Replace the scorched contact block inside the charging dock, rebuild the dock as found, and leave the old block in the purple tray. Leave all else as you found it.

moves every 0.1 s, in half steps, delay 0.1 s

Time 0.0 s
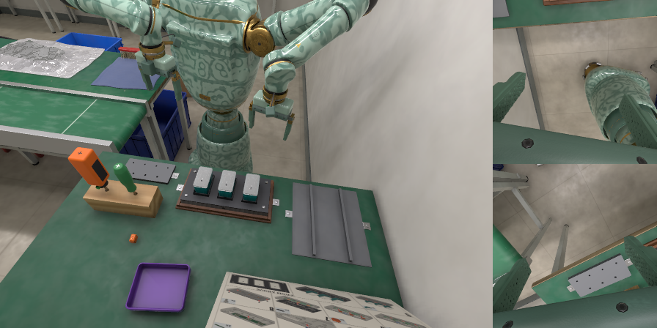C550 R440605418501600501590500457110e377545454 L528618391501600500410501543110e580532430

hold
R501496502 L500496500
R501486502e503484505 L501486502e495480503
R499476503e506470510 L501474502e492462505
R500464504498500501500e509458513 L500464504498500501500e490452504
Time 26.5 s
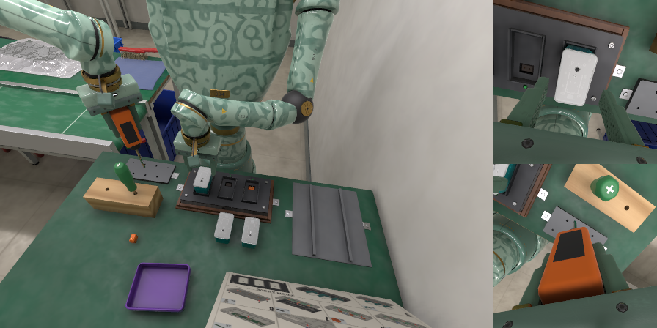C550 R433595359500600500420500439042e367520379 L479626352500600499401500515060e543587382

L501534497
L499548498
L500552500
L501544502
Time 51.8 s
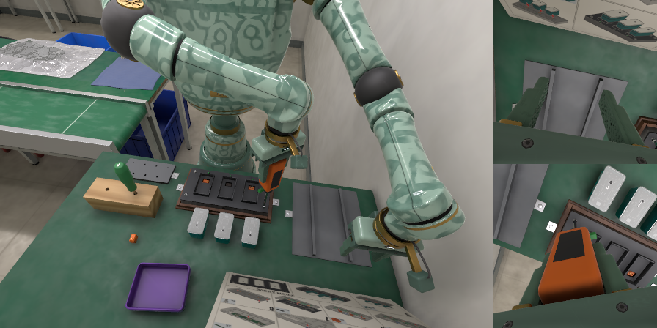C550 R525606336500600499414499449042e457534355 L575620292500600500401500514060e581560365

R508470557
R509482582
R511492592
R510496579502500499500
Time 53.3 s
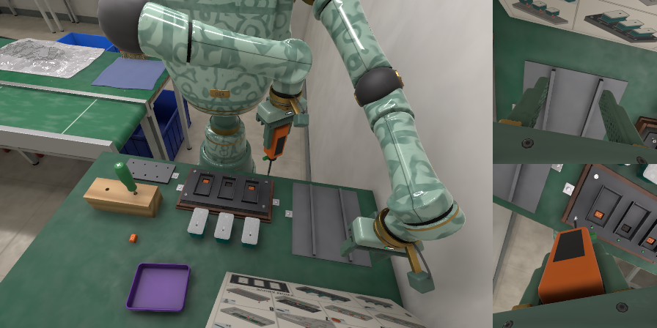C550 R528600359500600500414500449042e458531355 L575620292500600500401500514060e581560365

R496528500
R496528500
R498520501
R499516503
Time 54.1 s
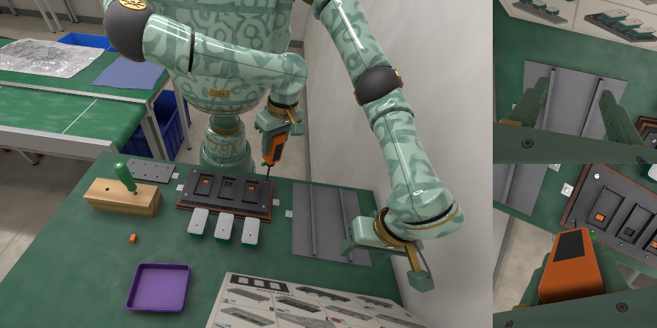C550 R528607359500600499414499449042e458534355 L575619293500600500401500514060e581560365

hold
hold
hold
hold
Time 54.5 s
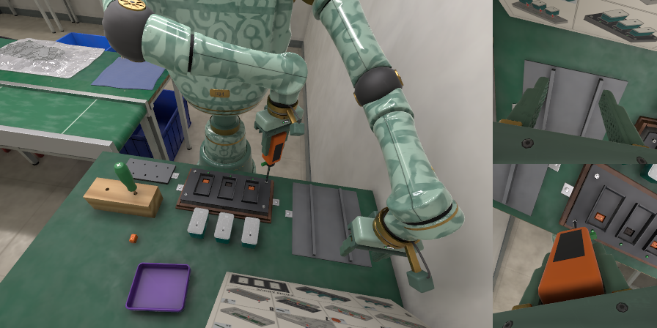C550 R528607359500600499414500449042e458534355 L575620292500600500401500514060e581560365

hold
hold
hold
hold
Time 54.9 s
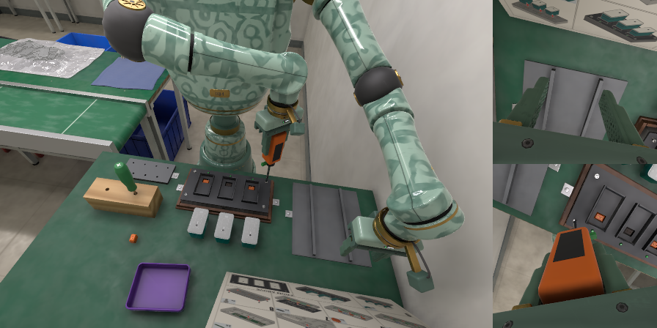C550 R528606359500600499414500449042e458534355 L575620292500600500401500514060e581560365

hold
R500514500
hold
R498514501
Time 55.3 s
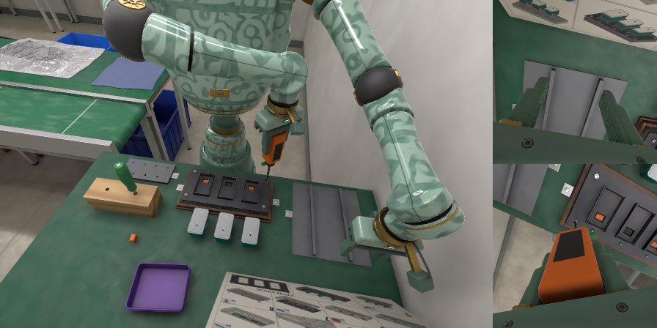C550 R528606359500600499414499449042e458534355 L575620292500600500401500514060e581560365

hold
hold
hold
hold
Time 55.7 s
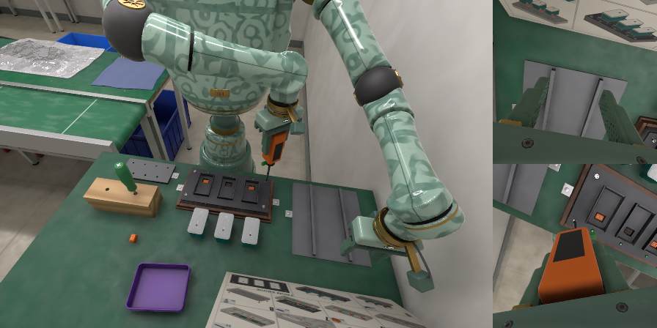C550 R528606359500600499414500449042e458534355 L575620292500600500401500514060e581560365

hold
hold
hold
R500516500
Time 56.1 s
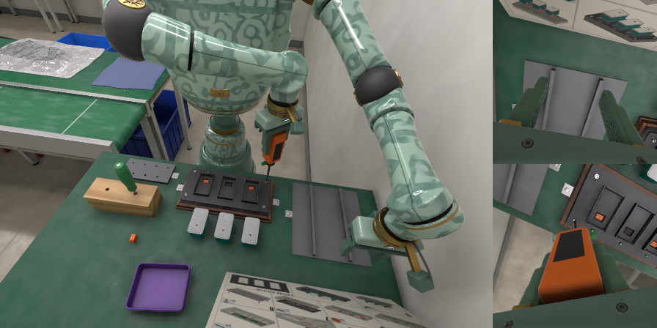C550 R528606359500600499414499449042e458534355 L575620292500600500401500514060e581560365

hold
R498516501
R498514501e497518502
hold
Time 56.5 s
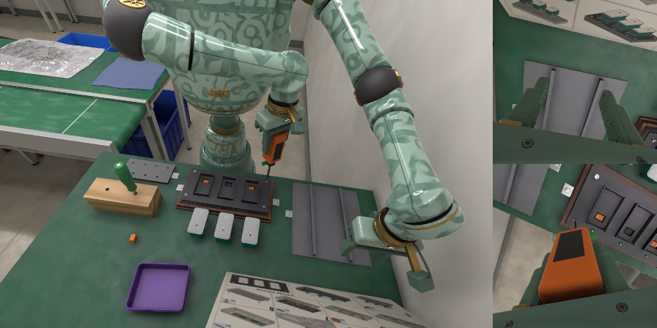C550 R528606359500600499414500449042e458534355 L575620292500600500401500514060e581560365

hold
R498512501
hold
hold
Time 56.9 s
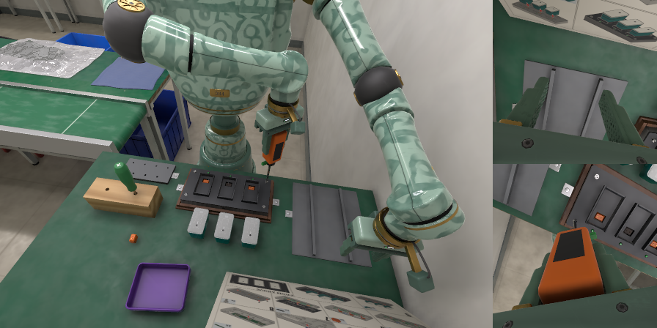C550 R528606359500600499414500449042e458535355 L575620292500600500401500514060e581560365

hold
hold
hold
hold
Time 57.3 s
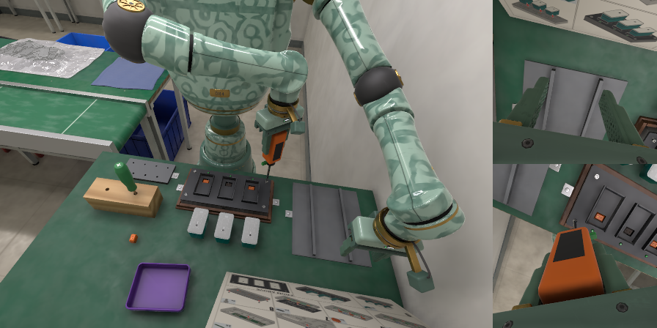C550 R528606359500600499414500449042e458535355 L575620292500600500401500514060e581560365

hold
hold
hold
hold
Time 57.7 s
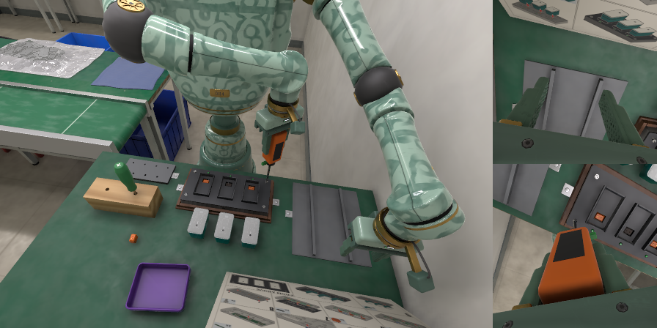C550 R528606359500600499414500449042e458535355 L575620292500600500401500514060e581560365

hold
hold
hold
hold
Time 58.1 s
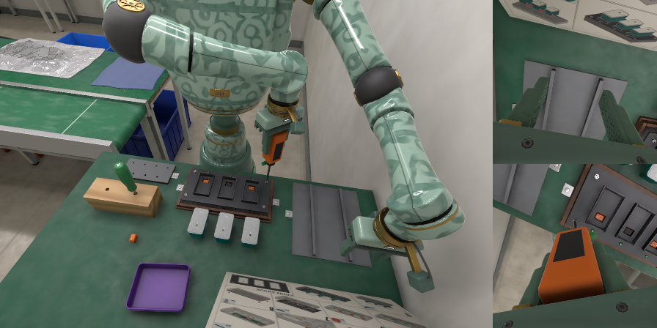C550 R528606359500600499414500449042e458535355 L575620292500600500401500514060e581560365

hold
hold
hold
R497496499
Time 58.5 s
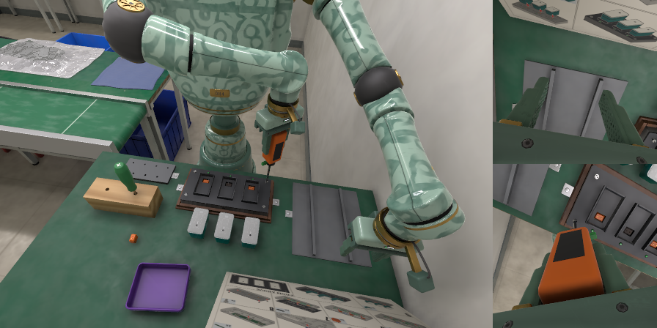C550 R528606359500600499414500449042e458535355 L575620292500600500401500514060e581560365

R496480500
R482470502
R462470508
R435482510
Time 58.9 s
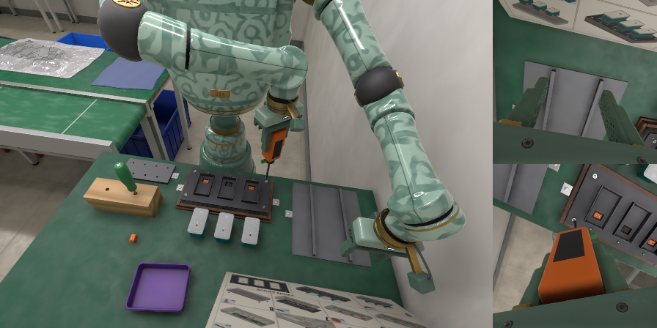C550 R527603359500600499414500449042e456533354 L575620292500600500401500514060e581560365

R417490511
R406496513
R403498515
R401498516
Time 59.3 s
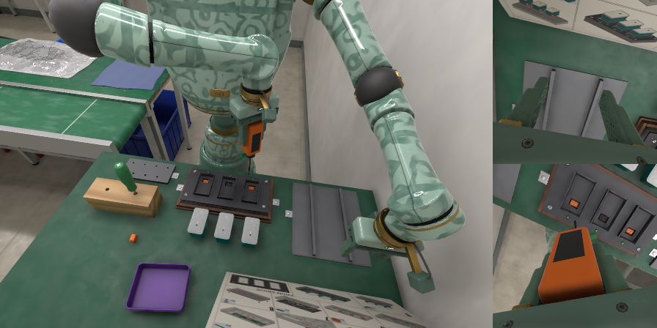C550 R510600362501600499414500449042e440530350 L575620292500600500401500514060e581560365

R401498516
R402498513
R403498512
R406498513
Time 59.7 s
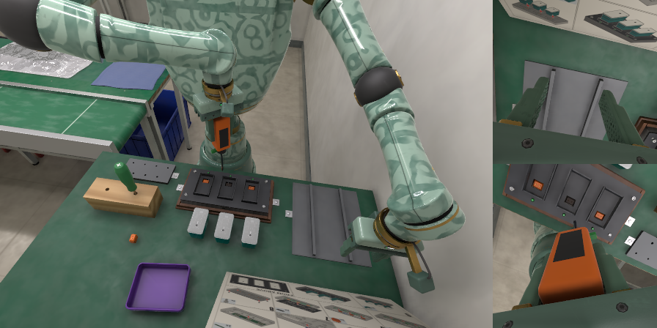C550 R489600364501600499414500449042e420528349 L575620292500600500401500514060e581560365

R415498512
R435498510
R455498507501500502500
R479498504
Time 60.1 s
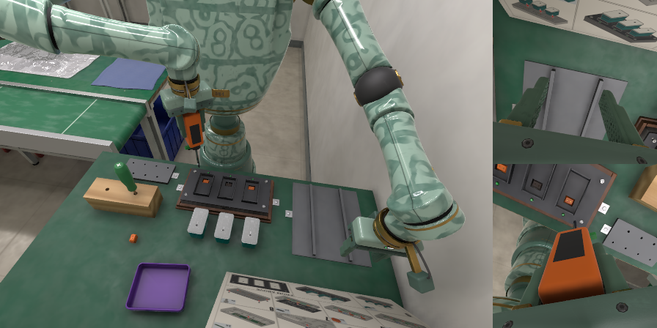C550 R471600367500600499414500449042e403527353 L575620292500600500401500514060e581560365

R494498502
hold
hold
hold
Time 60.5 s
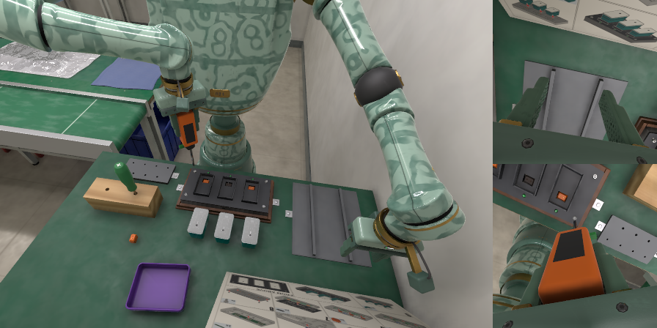C550 R468600367500600499414499449042e400526354 L575620292500600500401500514060e581560365

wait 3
R500514500
R500528500
R498528501
R498520501
